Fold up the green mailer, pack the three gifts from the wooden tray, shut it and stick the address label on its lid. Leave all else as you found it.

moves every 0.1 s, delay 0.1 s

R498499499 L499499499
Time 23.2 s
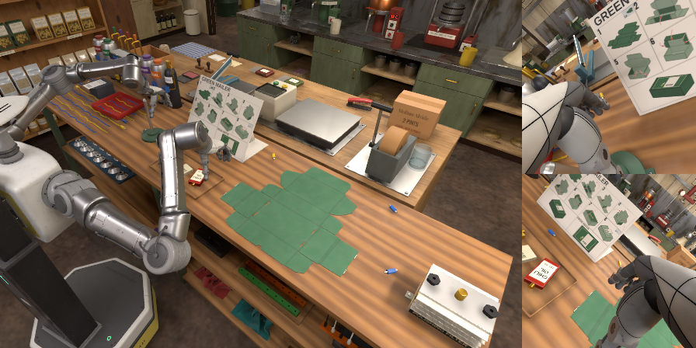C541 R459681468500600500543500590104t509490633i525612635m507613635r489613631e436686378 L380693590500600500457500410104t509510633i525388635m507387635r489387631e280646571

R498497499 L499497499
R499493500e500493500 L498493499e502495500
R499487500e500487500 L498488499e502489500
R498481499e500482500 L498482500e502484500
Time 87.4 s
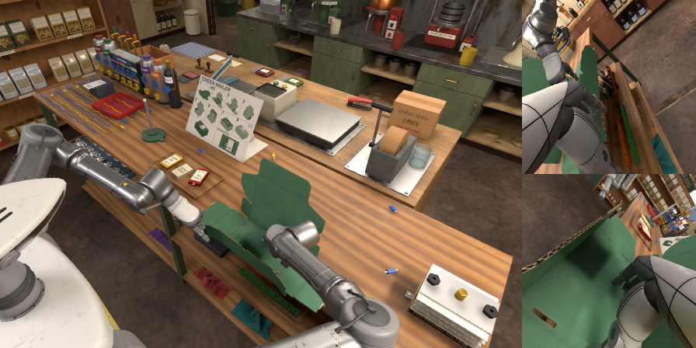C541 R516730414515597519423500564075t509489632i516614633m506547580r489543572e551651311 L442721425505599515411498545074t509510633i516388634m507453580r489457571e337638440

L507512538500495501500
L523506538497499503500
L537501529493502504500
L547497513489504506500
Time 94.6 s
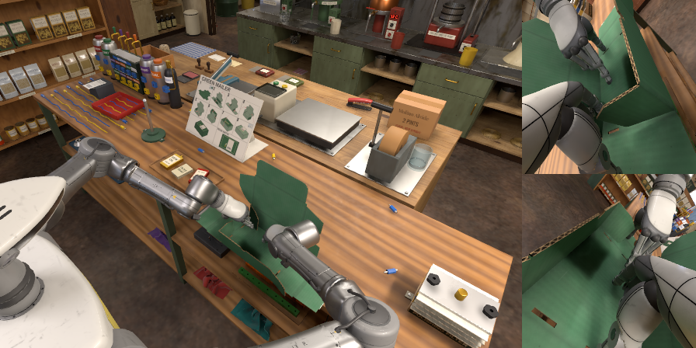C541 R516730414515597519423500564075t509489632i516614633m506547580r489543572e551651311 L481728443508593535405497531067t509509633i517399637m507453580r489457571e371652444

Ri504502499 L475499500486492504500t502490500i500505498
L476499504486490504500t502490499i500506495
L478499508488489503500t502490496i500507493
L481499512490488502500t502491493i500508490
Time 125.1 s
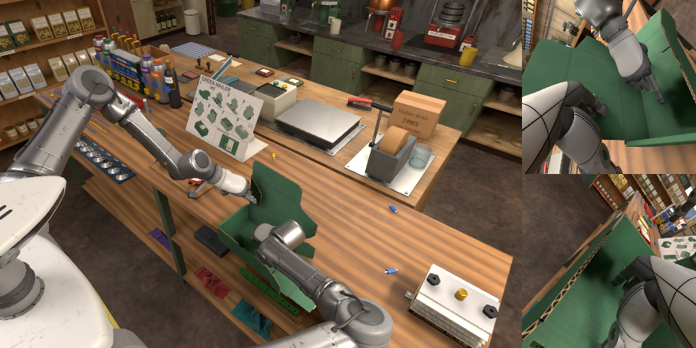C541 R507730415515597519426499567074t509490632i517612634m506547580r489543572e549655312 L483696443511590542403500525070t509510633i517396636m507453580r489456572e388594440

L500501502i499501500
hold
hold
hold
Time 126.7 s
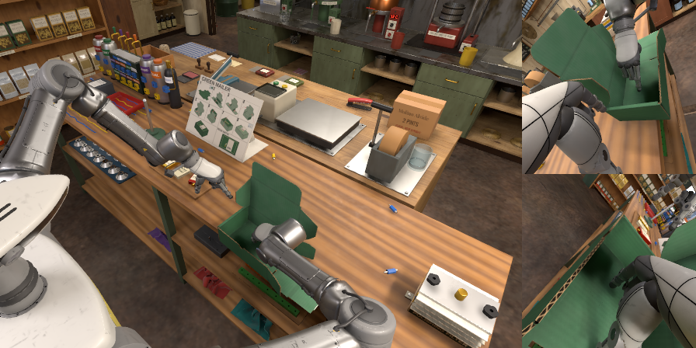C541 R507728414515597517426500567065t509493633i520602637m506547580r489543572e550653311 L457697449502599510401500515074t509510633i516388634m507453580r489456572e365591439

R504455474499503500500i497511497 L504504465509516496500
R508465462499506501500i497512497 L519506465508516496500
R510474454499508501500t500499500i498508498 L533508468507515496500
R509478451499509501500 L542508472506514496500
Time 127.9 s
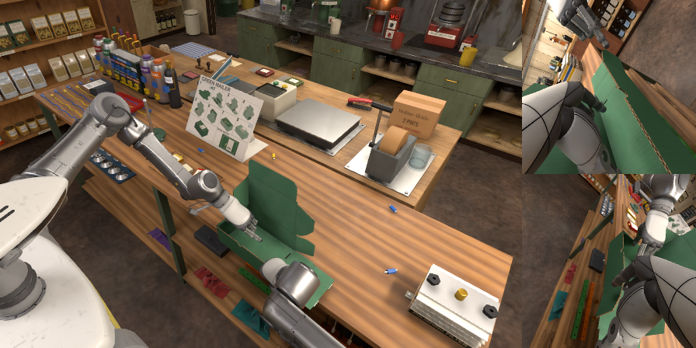C541 R513709363517598508447502585073t509490633i516611635m506547580r489543572e558641262 L490717423526592529424500565076t508512632i516388634m507453580r489456572e392618445

R501524490499502500500 L501526503500501499500
R506524498e498512501 L499520500
R517522504e500505505 L498517500
R527519510e502498509 L499515500
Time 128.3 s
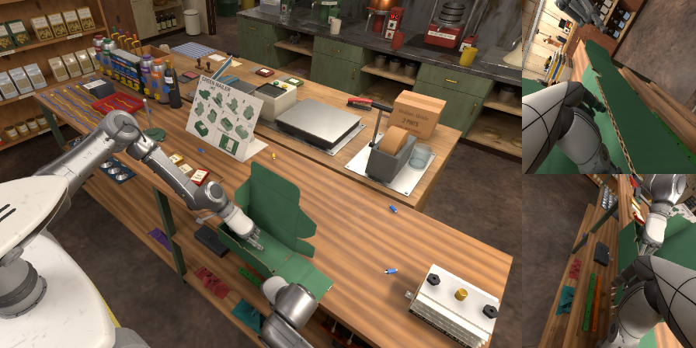C541 R514720358517598506450503587073t509490633i516611635m506547580r489543572e557648257 L491730425526592528426500567074t509511633i516388634m507453580r489456572e393631445

R531511520499499502500e505490519 L499513501
R531503531497498504500e507486532 L499513501i503501501
R522498540496497507500e507483546 Lt500498501i504501501
R511497544494497509500 Li505501501
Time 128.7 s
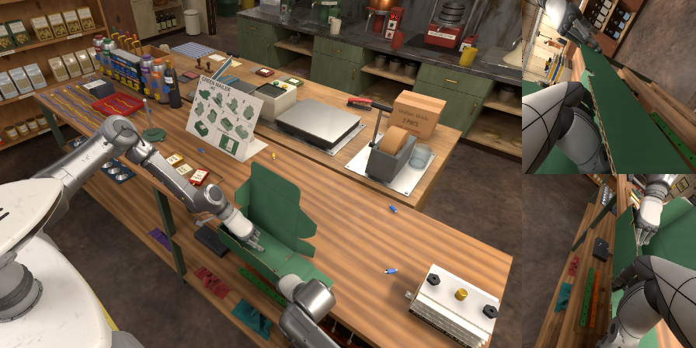C541 R525726365514599504449503586073t509490633i517611635m506547580r489543572e558644265 L491731424528591529427501568076t508512632i513387634m507453580r489456572e392634445

R497497544493497511500i499503499 Lt501497501i506501501
R484498539492497512500i499504499
R474501528492497512500i499505498 Lt501496501i507501501
R469504517493498511500i500505498
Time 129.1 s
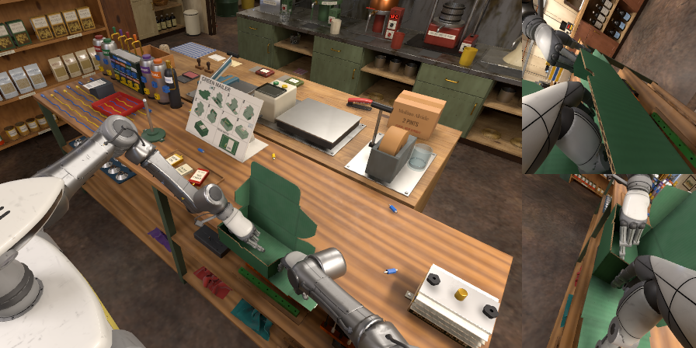C541 R525725382498600495444504583072t509490633i516610635m506547580r489543572e559639287 L491731424529591528427502568076t508512632i514387634m507453580r489456572e392634445

R471506507494499508500i500505498 Lt501495502i508502502
R477506501496500506500i501506498
R486504499
Ri501506498 L498513501t501494502i508502502
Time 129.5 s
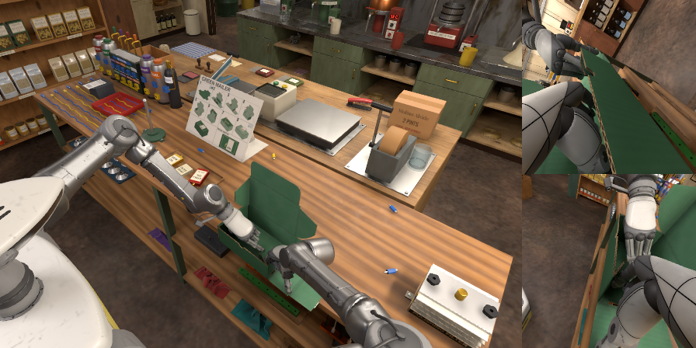C541 R512727386486598485442503581073t509490633i516611634m506547580r489543572e557644297 L492731424528591529426502567076t509512632i515387634m507453580r489456572e392634445

hold
Li508503502
Li508504502
Ri501501500
hold
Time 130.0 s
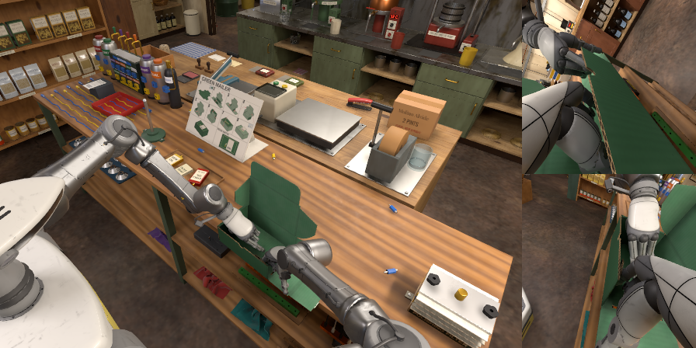C541 R511728386485598486442503581075t509490633i516615633m506547580r489543572e557644297 L491730425528591529426502567075t509511633i515386634m507453580r489456572e392634445

Ri501500500 Lt501494502i509505503
hold
Ri501499500 Li509506503
Ri501499501
Lt501493502
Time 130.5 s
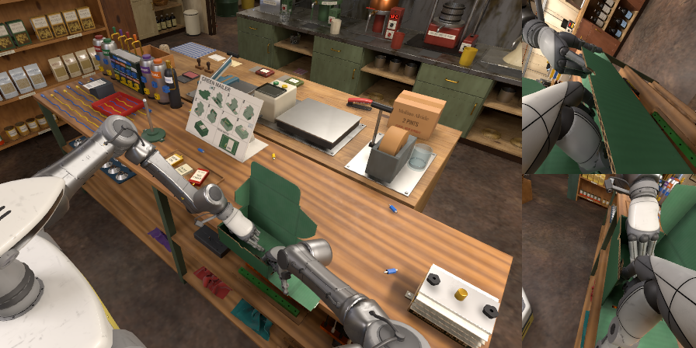C541 R511728386485598486442503581074t509490633i516614633m506547580r489543572e557644297 L492731425528591529426502567075t509511633i516387634m507453580r489456572e392634445

R500501501i501498501
Li508507503
Ri500498501
hold
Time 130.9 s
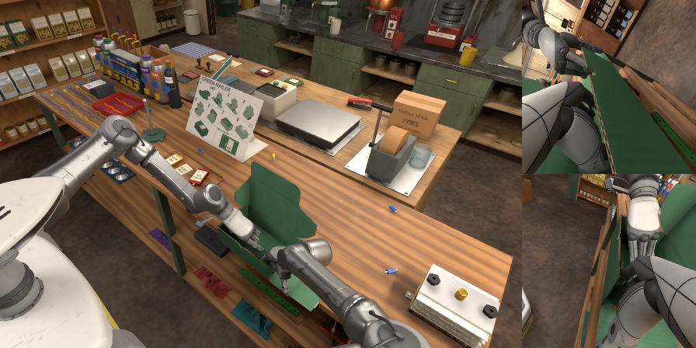C541 R511728386485598486442503581074t509490633i517613634m506547580r489543572e557644297 L492730425528591529425502567075t509511633i516387634m507453580r489456572e392634445

Li508507503
Lt501492502
R506500501501500499500i500499500 Li508508503
R518500501502502496500e502493496
R526500496503504494500
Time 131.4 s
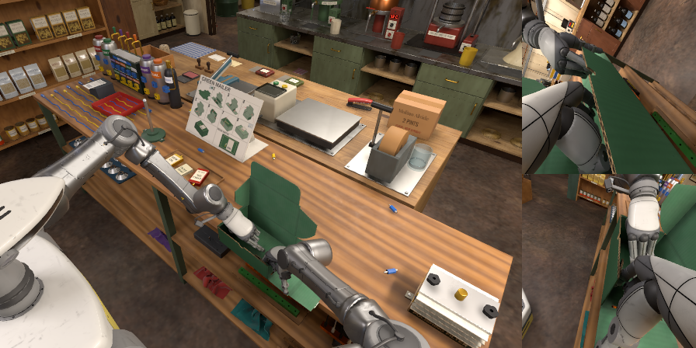C541 R512728386486598486442503581073t509490633i517611635m506547580r489543572e557644296 L492730425528591529425502567076t509511633i516387634m507453580r489456572e392634445

R528499489503506495500 Lt501491502
R524499483502507496500i500505499 Lt501491503
R518499481502507497500 Li508509504
R518498481501508499500 Lt501490503
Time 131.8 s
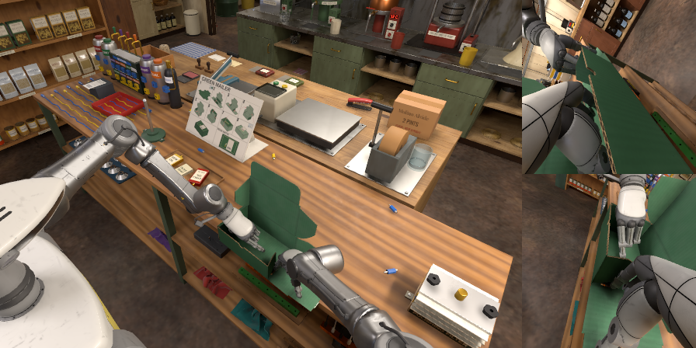C541 R523728383492599491449504586071t509490633i517608636m506547580r489543572e559641289 L492730425528591529425502567076t509511632i516387634m507453580r489456572e392634445

R525496483499512501500
R535494490498515502500
R544494500497517503500 Li509509504
R547495513497515504500 Lt502489503
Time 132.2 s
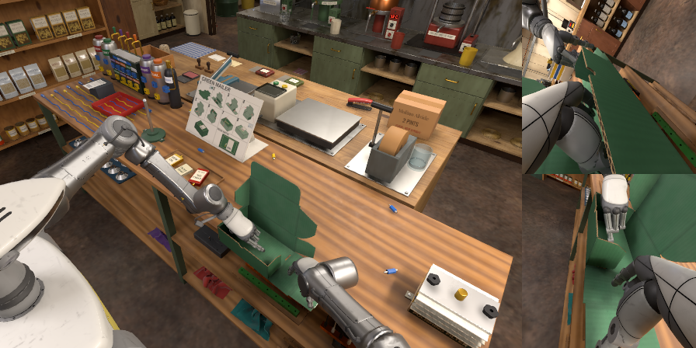C541 R536726376489599492467504594073t509490633i517612634m506547580r489543572e560638278 L492731425529591529425502567075t509511633i516387634m507453580r489456572e392634445

R545497526497510504500e499501526
R540499535498505503500
R535499540499501502500
R520503538499496502500 Li508511504
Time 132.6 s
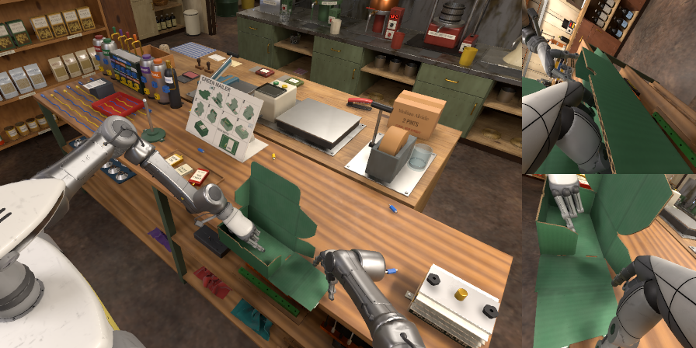C541 R552725385483598490479506598073t509490633i517612634m506547580r489543572e559639287 L492730425529591529425503567075t509511633i516387634m507453580r489456572e391634445

R499506535500489503500
R485506520501486503500 Lt502489503
R484505499501488503500 Li508511504
R483502481501493501500e503498483 Lt502488503
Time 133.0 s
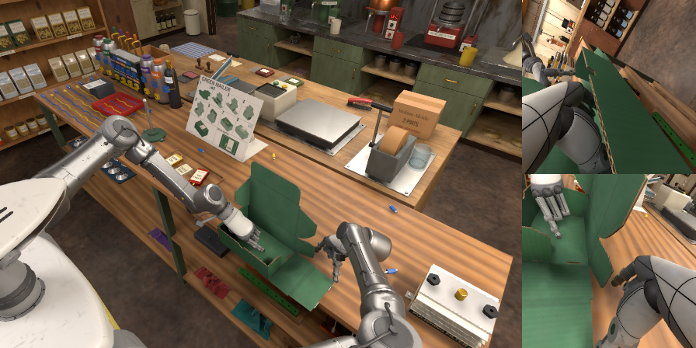C541 R553727398479597487464505593073t509490633i517612634m506547580r489543572e555648302 L492730425528592529425502566075t509511633i517387634m507453580r489456572e392634445

R477500469502499497500e510485467
R469498469502504493500e510479460
R463497478503506489500e507480470 Li508512504
R459496490505505487500e504485481 Lt502487503
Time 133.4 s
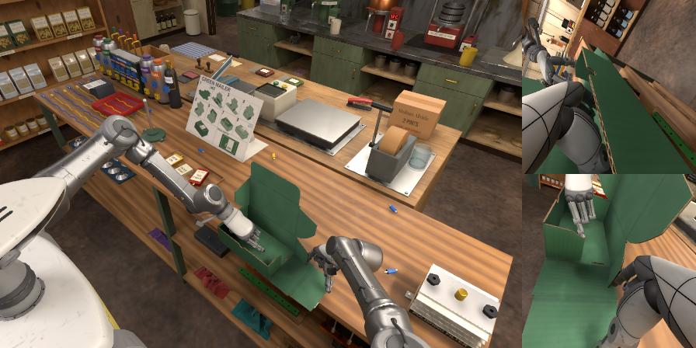C541 R543726387486598490465505594073t509490633i516612634m506547580r489543572e559640288 L492730425528591529425502566075t509511633i517387634m507453580r489456572e392634445

R457496504506501486500e500504496
R460497515506498486500e497519507
R471501522506494486500
R482504524506492485500 Lt502487503
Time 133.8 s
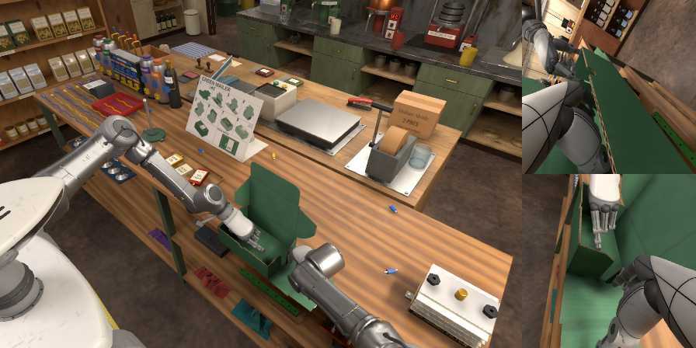C541 R528725389506600498467504594073t509490633i516611635m506547580r489543572e558645289 L492730425528591529425502566075t509511633i517387634m507453580r489456572e392634445

R490505525507492484500i501502499 Lt502488503
R495506524507494484500 Lt502489503
R498507522506496486500i500503499 Lt501490503
R499506518505497488500 Lt501491502i507513504
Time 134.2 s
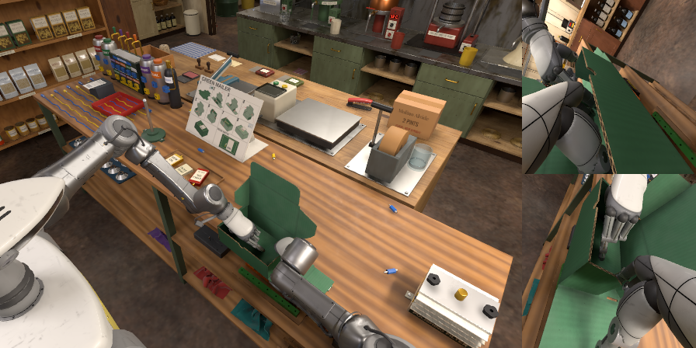C541 R525727399528596509458504591073t509490633i517611634m506547580r489543572e555654296 L492730425528591529425502567075t509511633i517387634m507453580r489456572e392634445

R499504510504499493500i500501500
Ri500499500
Ri499497500 Lt501491502
Ri499497501 Lt501492502
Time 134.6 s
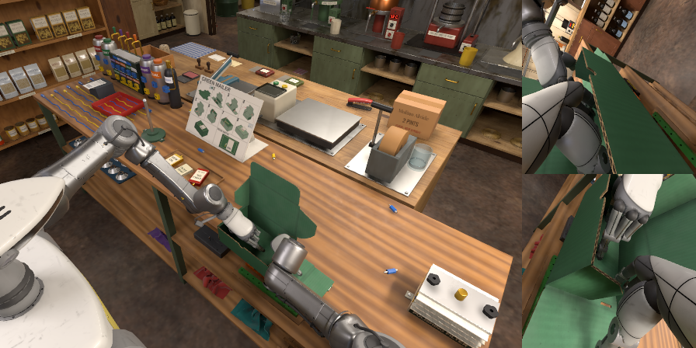C541 R525728403536592514457503590073t509490633i517611634m506547580r489543572e554657297 L492730425529591529426503567076t509512632i516387634m507453580r489456572e392634445

Ri499497501
Ri499496501
hold
Ri500498500 Lt501493502
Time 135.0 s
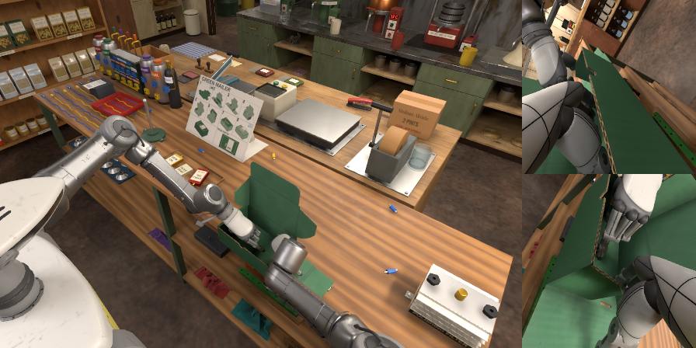C541 R525728403536592514457503590071t509490633i516607635m506547580r489543572e554657297 L492730425529591529426503567076t509512632i516387634m507453580r489456572e392634445

Ri500498500
Lt501493501
Ri500499501
Ri500499501 Lt501494501
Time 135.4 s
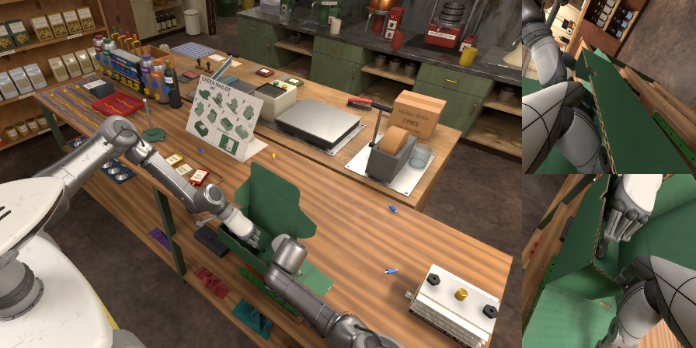C541 R525728403535592514457503590069t509490633i517603636m506547580r489543572e554657297 L492730425529591528426503567076t508512632i516388634m507453580r489456572e392634445

Ri500498501
Ri500499500 Lt501494501i507514504
R501501501
Ri500502499
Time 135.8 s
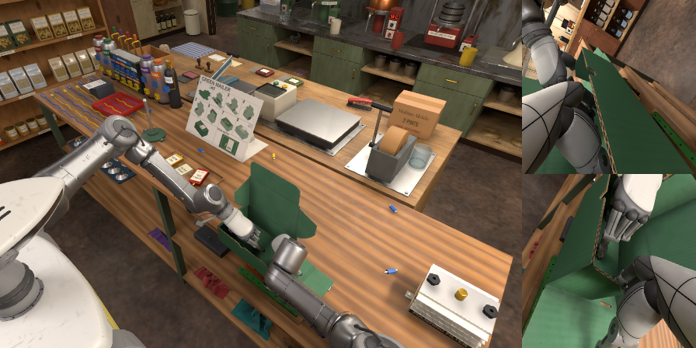C541 R525728403535592514457503590068t509490633i517601637m506547580r489543572e554657297 L492730425528591529425502567076t509512632i516387634m507453580r489456572e392634445

Li507515504
Ri499503499
hold
Rt500502501i499501501 Li507516505
